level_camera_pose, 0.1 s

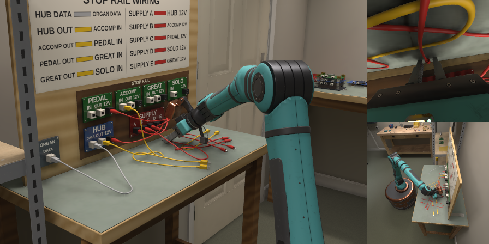R -49 499 1544, -69 64 34, -44 0 -90, 26. Base. Camera 1374, 0 27 96, 100 -1 0
R488625636431564534456500410026 B500500500

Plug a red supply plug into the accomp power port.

R488625636431564534456500410000
